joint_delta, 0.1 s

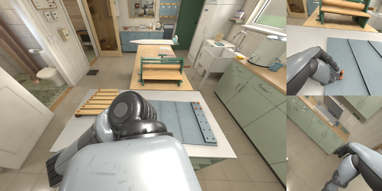R joints 80 53 -44 95 -117 94 -129, 585 -68 490, 0 0 -100, 100 0 0, 96, tips 17 -13 122, 29 106 123, 6 107 125, -18 107 121. L joints -62 -4 14 117 -1 -17 92, 158 495 48, 66 -9 -75, 4 -99 16, 0, tips 17 -37 123, 24 -56 125, 6 -44 75, -13 -40 67. Torso joints 861. Base. Head 83 45. Camera 60 81 739, 9 71 -70, 99 -12 0

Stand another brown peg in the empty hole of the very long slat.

R501499500500500501500500t500500500i500500500r500500500 L505510492496465495540501t500500500i500500500m500500499r500500499 B500500500
